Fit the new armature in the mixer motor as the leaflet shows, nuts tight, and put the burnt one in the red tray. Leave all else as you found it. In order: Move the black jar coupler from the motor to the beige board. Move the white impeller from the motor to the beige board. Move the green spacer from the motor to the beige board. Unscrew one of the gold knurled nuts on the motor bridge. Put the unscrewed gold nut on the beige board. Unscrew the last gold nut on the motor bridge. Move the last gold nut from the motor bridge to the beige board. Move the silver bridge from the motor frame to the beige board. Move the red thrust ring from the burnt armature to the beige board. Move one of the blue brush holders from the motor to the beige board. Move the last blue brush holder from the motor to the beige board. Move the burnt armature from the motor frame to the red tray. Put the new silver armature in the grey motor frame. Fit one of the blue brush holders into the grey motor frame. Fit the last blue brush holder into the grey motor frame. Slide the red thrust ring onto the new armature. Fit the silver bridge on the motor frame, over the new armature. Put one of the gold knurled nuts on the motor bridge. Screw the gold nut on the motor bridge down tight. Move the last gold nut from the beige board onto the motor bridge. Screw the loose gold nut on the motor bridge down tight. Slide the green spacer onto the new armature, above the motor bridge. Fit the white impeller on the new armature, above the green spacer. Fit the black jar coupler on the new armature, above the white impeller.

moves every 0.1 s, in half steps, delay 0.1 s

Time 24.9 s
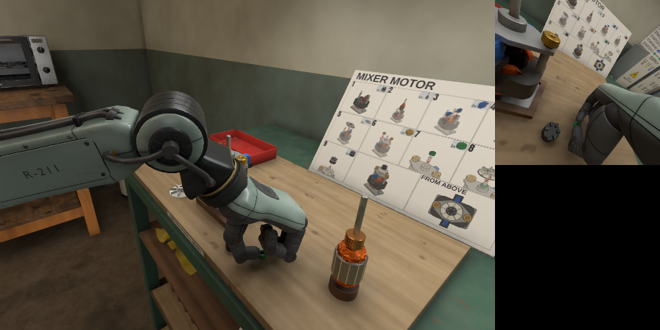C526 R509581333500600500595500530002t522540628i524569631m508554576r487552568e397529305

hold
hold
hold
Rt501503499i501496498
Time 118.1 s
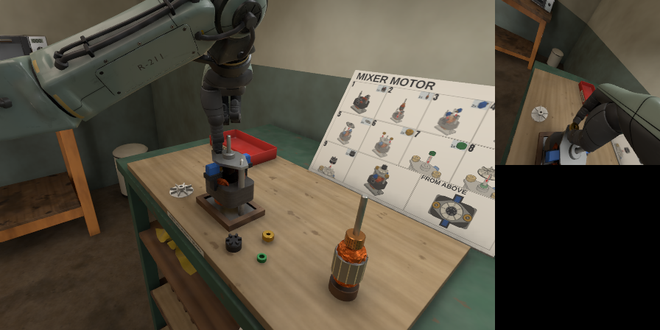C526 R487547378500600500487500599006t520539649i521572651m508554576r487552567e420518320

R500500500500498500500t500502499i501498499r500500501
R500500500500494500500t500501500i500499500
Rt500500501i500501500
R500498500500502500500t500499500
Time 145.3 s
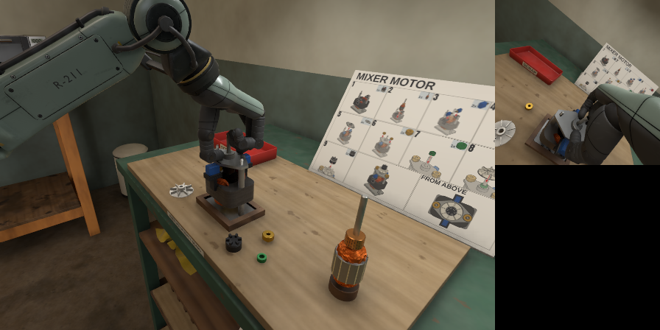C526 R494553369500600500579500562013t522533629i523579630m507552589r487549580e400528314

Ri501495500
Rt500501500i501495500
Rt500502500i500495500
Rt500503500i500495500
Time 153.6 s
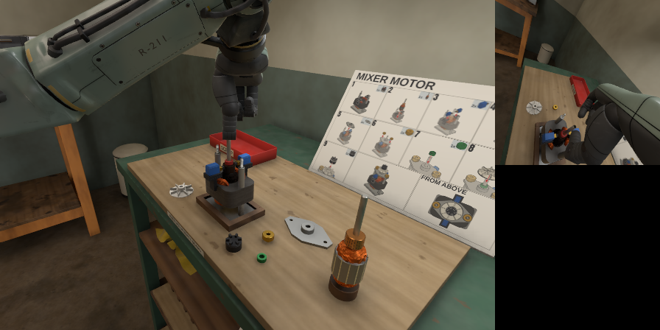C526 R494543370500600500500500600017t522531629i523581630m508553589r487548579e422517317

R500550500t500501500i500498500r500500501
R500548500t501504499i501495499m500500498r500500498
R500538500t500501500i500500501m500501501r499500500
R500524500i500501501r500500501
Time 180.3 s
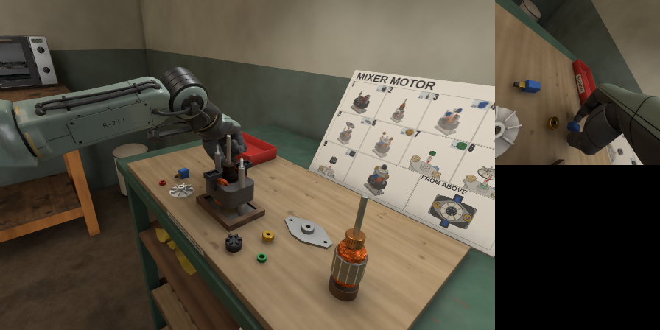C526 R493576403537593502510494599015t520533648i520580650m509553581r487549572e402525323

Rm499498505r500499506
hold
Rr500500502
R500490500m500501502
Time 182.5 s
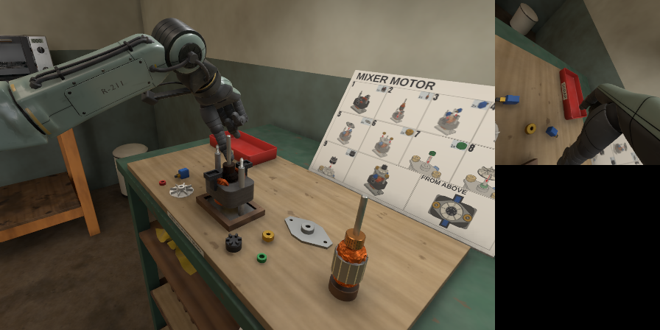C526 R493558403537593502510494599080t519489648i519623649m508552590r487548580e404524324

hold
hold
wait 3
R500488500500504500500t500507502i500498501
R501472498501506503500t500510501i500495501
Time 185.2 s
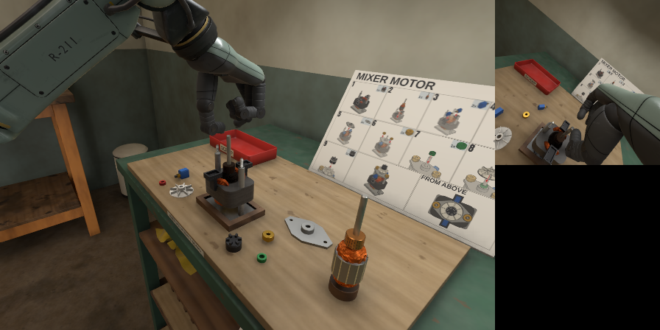C526 R494539369504600504573494568013t523533629i524577630m508552590r487548580e403526315

R500502500t500502500i500499500m500500499r500500499
R501510498i500502500m500500501r500500501
R499522497i500501500
R500534500
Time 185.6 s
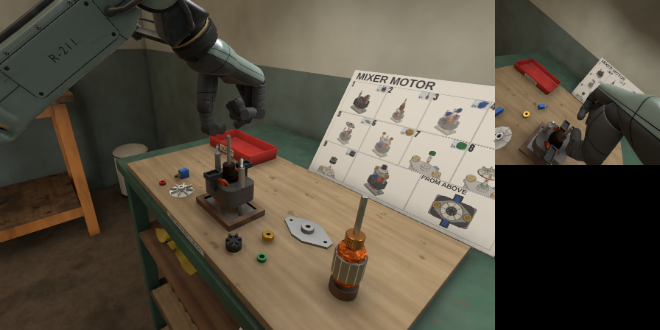C526 R494541369504600504573494568011t523535629i524577630m508552590r486548580e402527314

R500538500
R500532500
R500522500
R500510500
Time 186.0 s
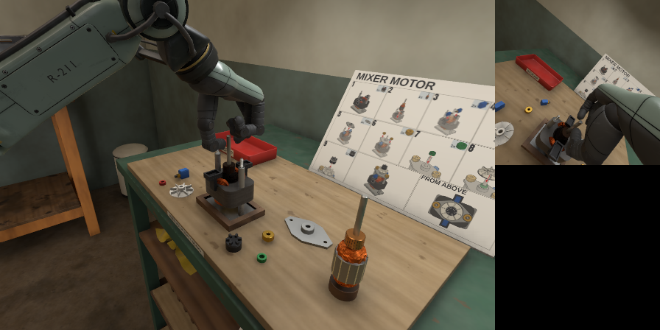C526 R494549369504600504573494568011t523535629i524577630m508552590r486548580e400528313

hold
R500500500
hold
Rt500502500i500499500
Rt499505500i500496500
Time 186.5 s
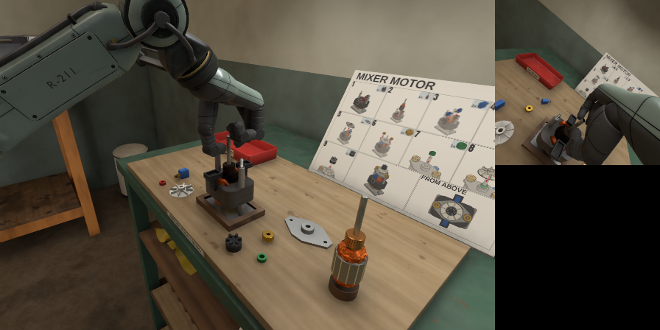C526 R494549369504600504573494568010t523535629i524577630m508552590r486548580e399528313

hold
Rt500503500i501495500
Ri500495500
Rt500501500i500495500
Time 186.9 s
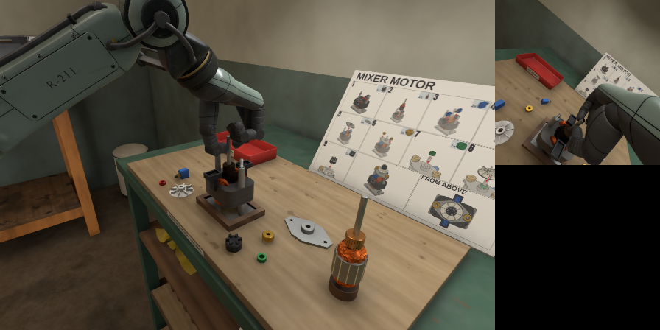C526 R494549369504600504573494568003t522540629i524571630m508552590r486548580e399528313

Rt500501500i500495500
Rt500503500i501495500
Rt500504500i501495500
Rt500504500i501495500
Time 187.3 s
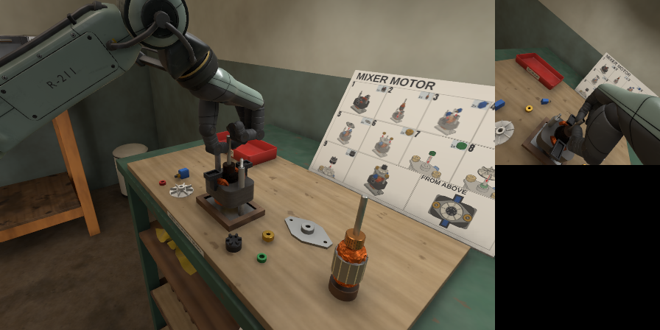C526 R494549369504600504573494568000t522542629i525566631m508552590r486548580e399528313

Rt500502499i500498499m500500499r500500499
Rt501506496i501494495m500500496r500500497
Rt502511494i502490493r500500496
Rt502511494m500500496r500500496
R500496500t502512494i502489494m500500496r500500496
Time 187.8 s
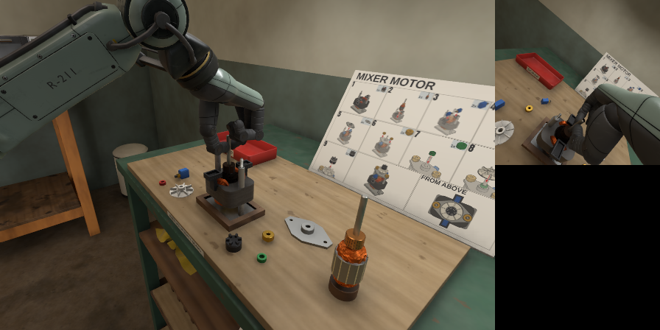C526 R494550369504600504573494568000t522543628i526565630m508552586r486548576e399528313

R498488499m500500496r500500497
R500476500m500500496r500500497
R500456500m500500496r500501497
R500440500
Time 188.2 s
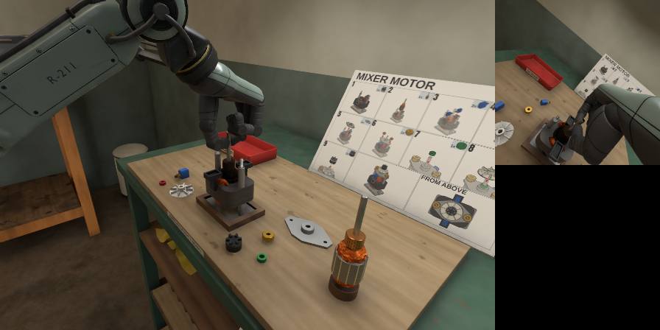C526 R494545369505600504573494568000t522544628i525565630m508553581r486549572e401527314

R500434500m500500496r500501497
R500434500
R500434500m500501497r500501497
R500438500
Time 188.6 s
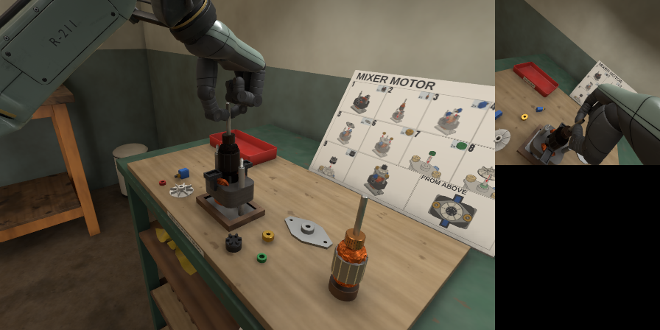C526 R494531369505600504573494568000t522544628i525565630m508553577r486550569e407525316

R498452499
R498466499r500501499
R500482500
R500492500
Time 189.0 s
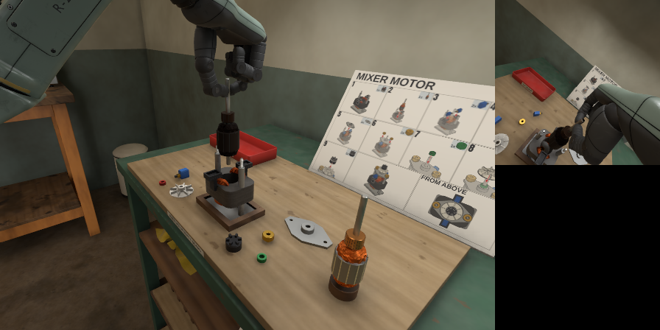C526 R494524369505600504573494568000t522544628i525565630m508554576r486551567e411523318

hold
hold
R498484506
R499474516
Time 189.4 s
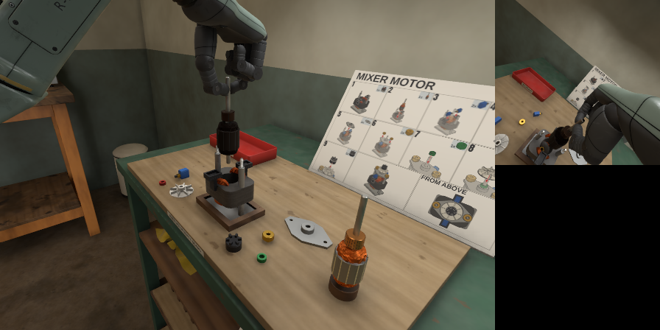C526 R494523370504600504573494568000t522544628i525565630m508554576r486551567e412522318

R498472535
R498476556
R493482580500502500500
R493488595
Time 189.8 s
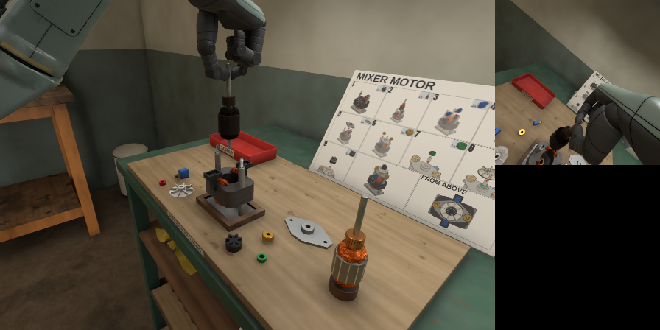C526 R494518382504600504574494568000t522544628i525565630m508554576r486551567e415519325

R493494599501502498500
R495498602501504498500
R493502601
R492504603503504499500
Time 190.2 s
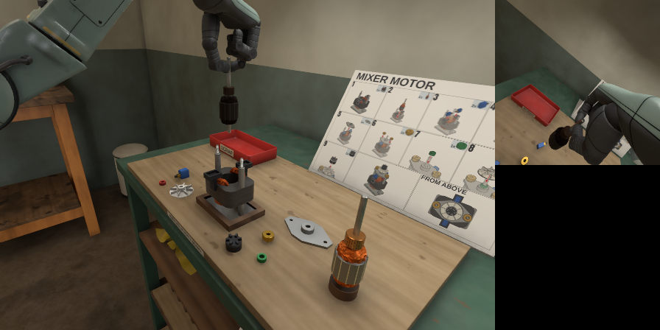C526 R492518405504600503575495566000t522544628i525565630m508554576r486551567e416514337

R494508604
R495510602503502499500
R495514600501504498500
R493516599
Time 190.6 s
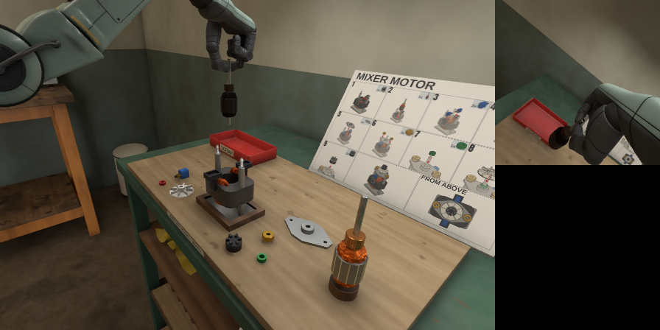C526 R491522428504600503577495564000t522544628i525564630m508554576r486551567e416508349

R493518599503502497500
R493522599503504497500
R495528594
R495530587503502499500
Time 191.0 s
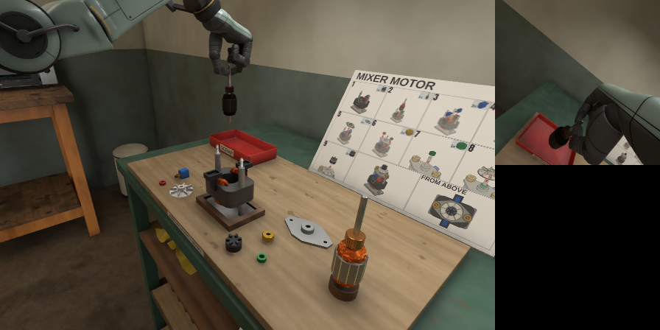C526 R490528450505600502578495562000t522544628i525564630m508554576r486551567e416499361

R497534569
R498534550503502497500
R498530525
R499520508
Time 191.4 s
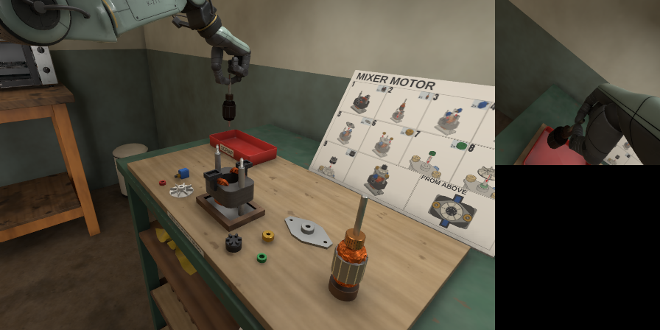C526 R490536462505600503579494561000t522544628i525564630m508554576r486551567e416492368

R501510498
hold
R501496498
hold
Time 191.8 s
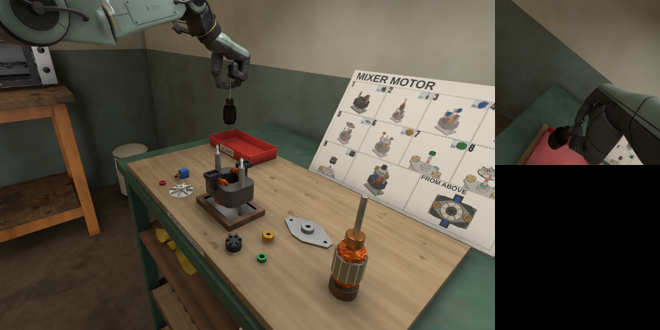C526 R490538462506600504579493561000t522544628i525564630m508554576r486551567e416492368

hold
hold
R501494498
hold
hold
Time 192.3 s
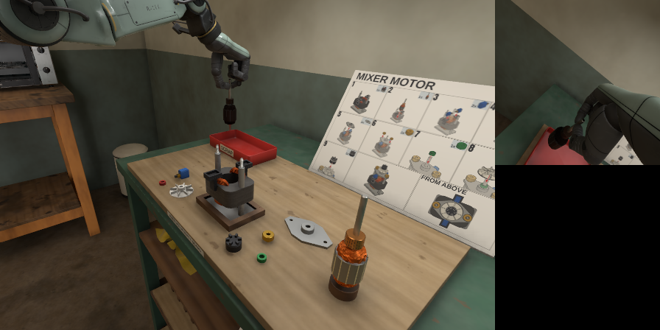C526 R490538462506600504579493561000t522544628i525564630m508554576r486551567e416492368

R498494499
hold
hold
R499512497
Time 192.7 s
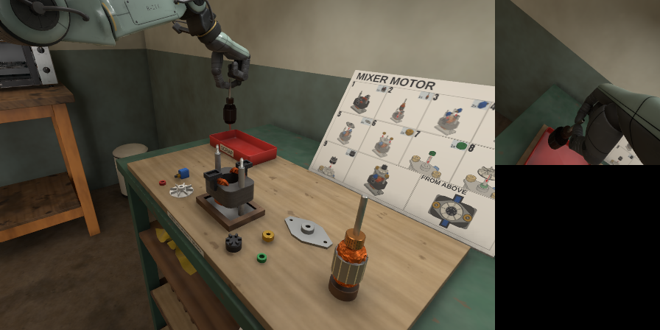C526 R490538462506600504579493561000t522544628i525564630m508554576r486551567e416492368

R499528497
R497538497
R498536499
R498528499
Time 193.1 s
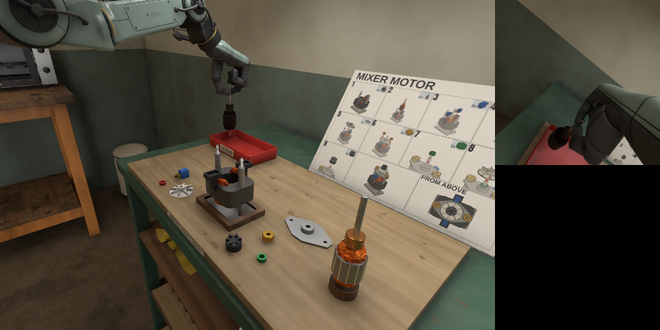C526 R489545462506600503579493561000t522544628i525564630m508554576r486551567e416493367

R501516496
R509506486
R520500473
R528500463
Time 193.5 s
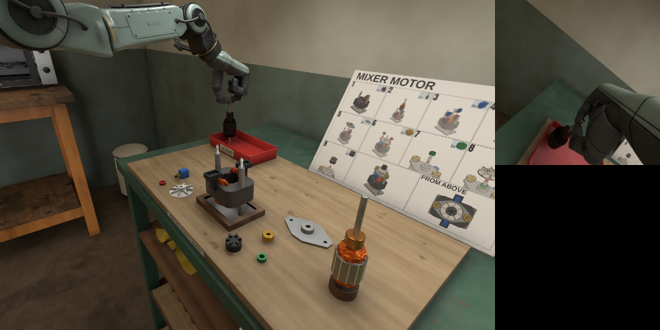C526 R491549460506600504579493561000t522544628i525564630m508554576r486551567e416495365

R531504458
R531512458
R531518460
R531524460
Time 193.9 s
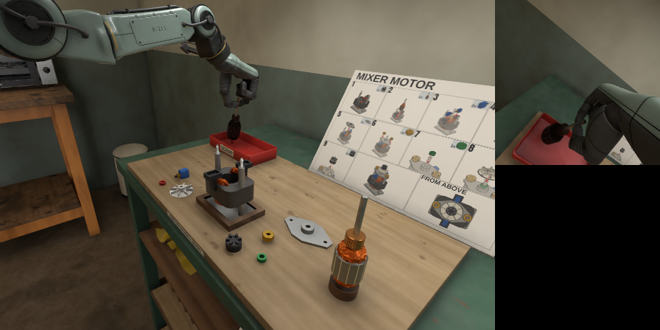C526 R498551451506600504579493561000t522544628i525564630m508554576r486551567e419498360

R528530461
R525534464
R524538468t503512495
R522542472
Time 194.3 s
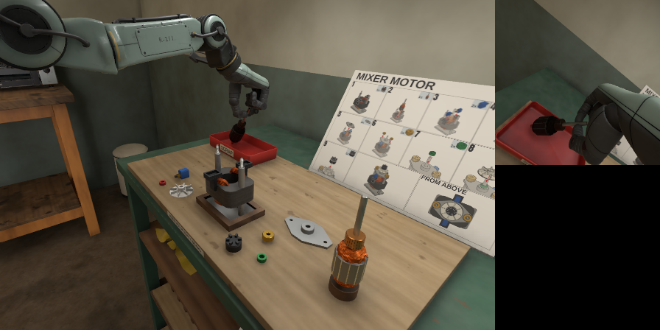C526 R505556443506600504579493561000t522544628i526564630m508554576r486551567e421500355

R519544475
R516538478
R513534481
R515536482
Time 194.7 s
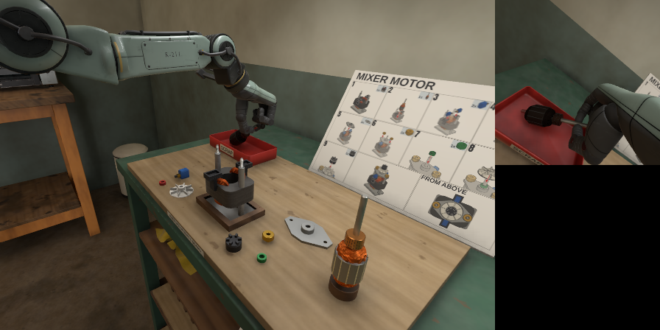C526 R509566437505600504579493561000t523543628i526564630m508554576r486551567e423500353

R514538484
R512536485
R508532488
R502520494
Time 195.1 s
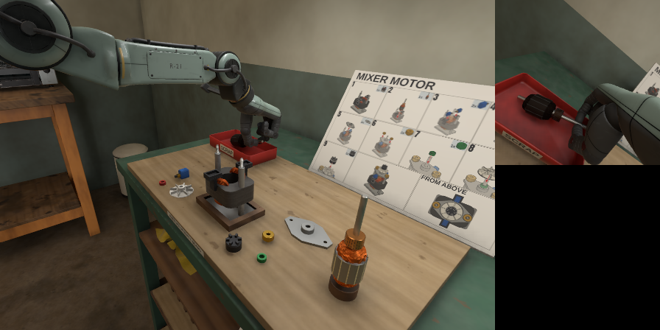C526 R512574434505600504579493561000t523544628i525564630m508554576r486551567e426498353

hold
hold
Rt502509496i501492496
R500500500t500503499i500497499
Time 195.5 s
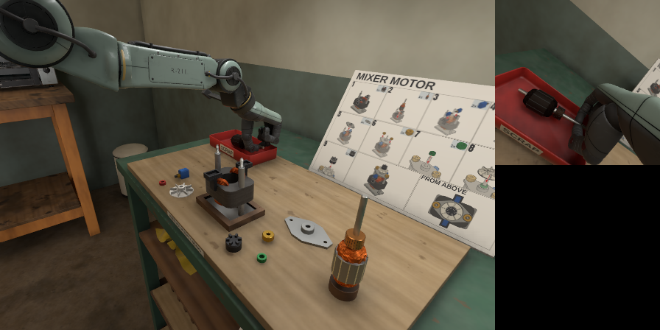C526 R512575433506600504579493561000t523544628i525564630m508554576r486551567e426498353

Rt500499500i501500500
Ri501500500
Rt500500499i500501499
Rt500500499
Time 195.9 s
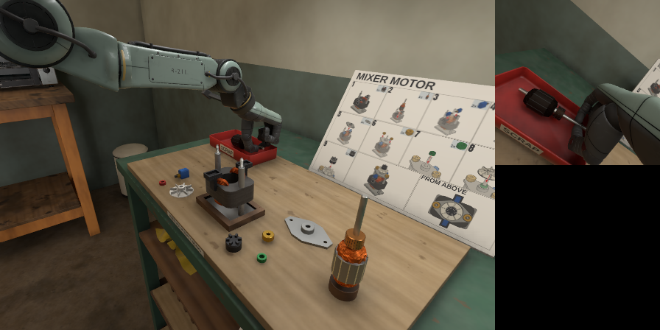C526 R512576433506600504579493561000t523541629i526566631m508554576r486551567e426498353

Rt500497499i499503499
Rt500494500i499508500m500499504r500499504
Rt500496500m500499508r500497507
Rt500499501m500498509r500498509
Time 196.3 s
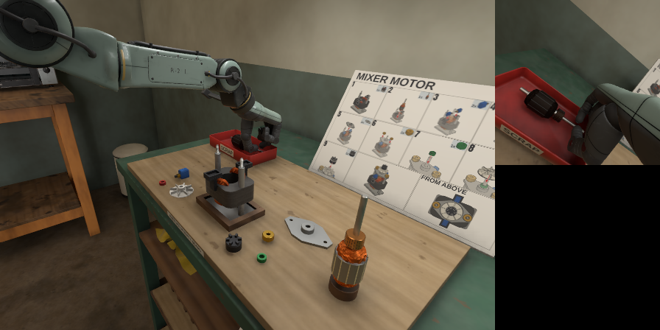C526 R512576433506600504579493561005t523538628i524571630m508553578r486551569e426498353

Rm500500507r500499507
Rm500500506r500500505
R500498500m500501504
Rr500500502
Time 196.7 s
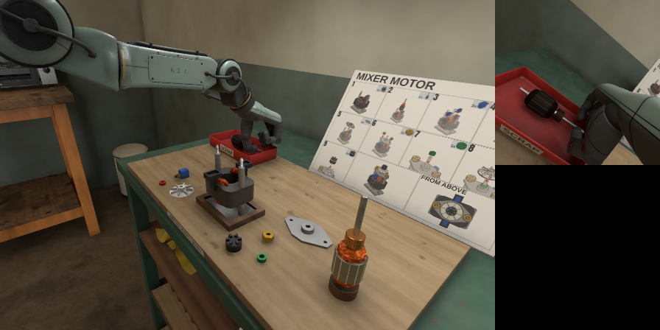C526 R512576433506600504579493561006t523538629i524574630m508552588r486549578e426498353

R500496500
R500484500
R501466498
R502448488
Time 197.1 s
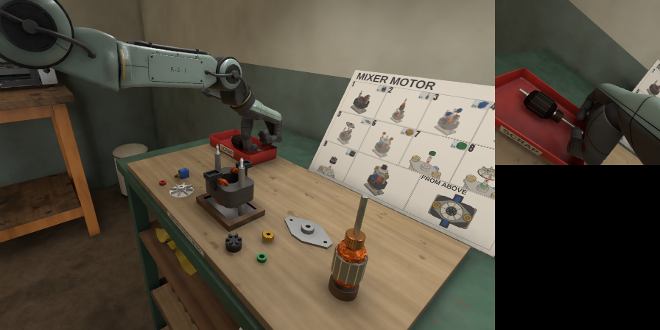C526 R512573433506600504579493561007t523538629i524574630m508552589r486549580e425500352

R505436474
R511436449
R517442426
R522450410
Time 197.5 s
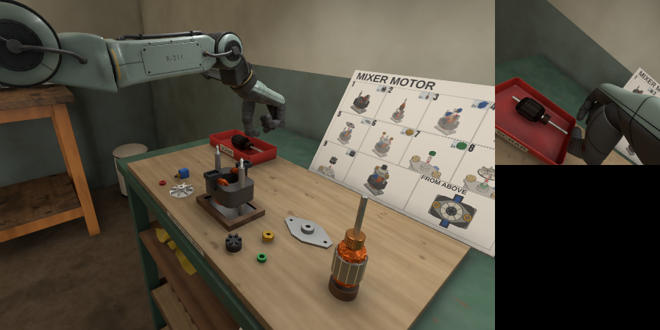C526 R513559425506600504579492561007t523538629i524574630m508552589r486549580e422507344

R524458407
R522464404
R523468402
R525472403
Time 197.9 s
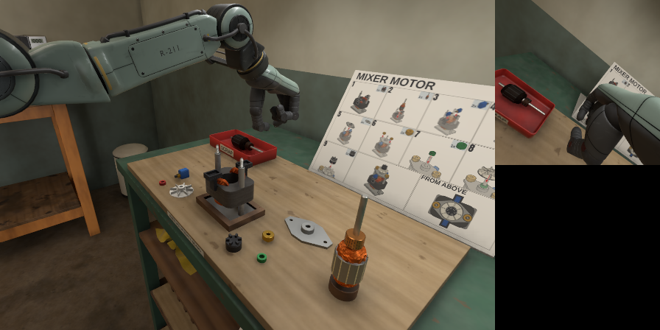C526 R518550404507600504579492561007t523538629i524574630m508552589r486549580e422512333

R526474401
R524476400
R524478400
R524480398
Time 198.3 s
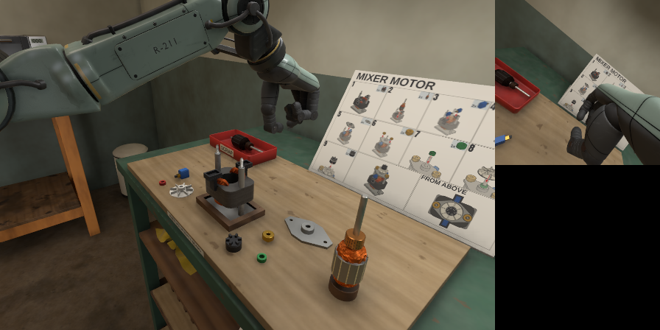C526 R523544382506600504579492561007t523538629i524574630m508552589r486549580e424515323

R524482398
R524484400499500502500
R524484400
R526484399
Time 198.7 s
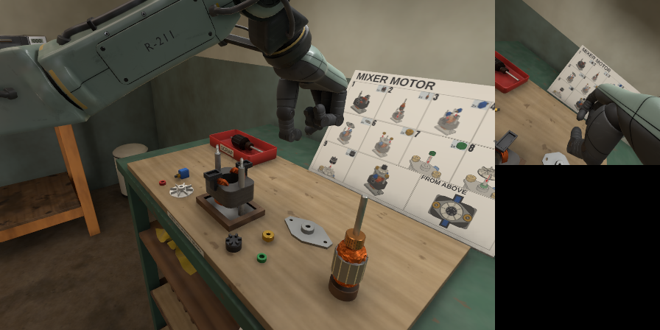C526 R528540360506600504579493561007t523538629i524574630m508552589r486549580e426515314

R524488398
R524492400
R524494400
R522498404497500501500
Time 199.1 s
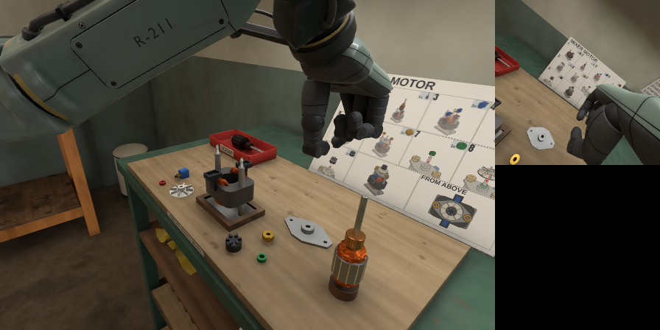C526 R534538337506600504579493561007t523538629i524574630m508552589r486549580e430513304

R519502414
R515508438
R509514463
R503510486
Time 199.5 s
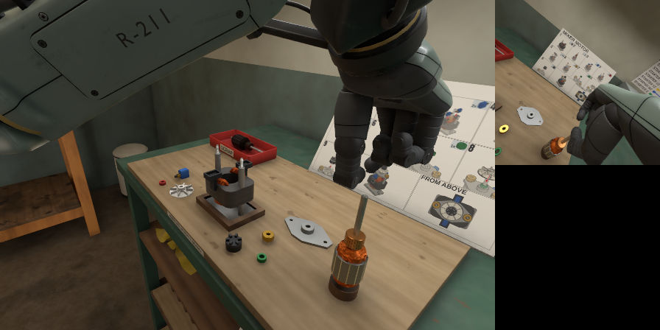C526 R537539320505600504579494562007t523538629i524574630m508552589r486549580e432511298

hold
R500500500
hold
hold
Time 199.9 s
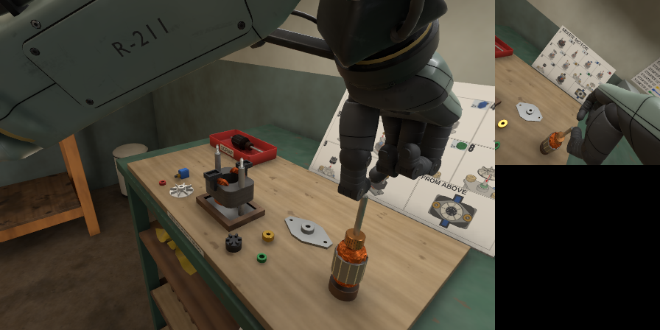C526 R537540319505600503579494562007t523538629i524574630m508552589r486549580e432511298

hold
R499500502
hold
hold
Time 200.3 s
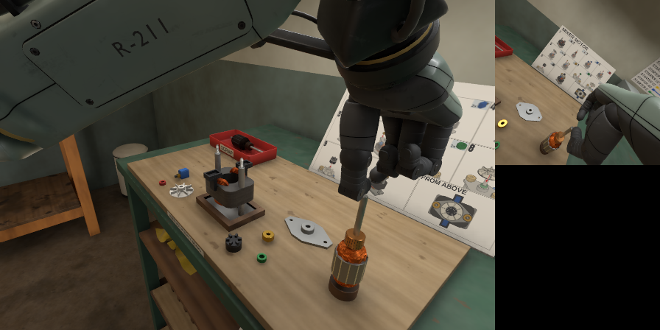C526 R537540319505600503579494562007t523538629i524574630m508552589r486549580e432511298

hold
R500512500502500501500t499498499i499503500
R500524500
R500534500
R500540500t500499500
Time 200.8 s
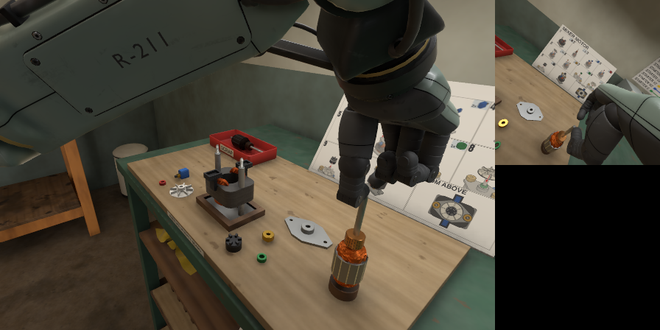C526 R538543319505600504579494561009t522536628i523577630m508553589r486549580e431512298

R500534500
R500522500
R500510500500500500500
hold
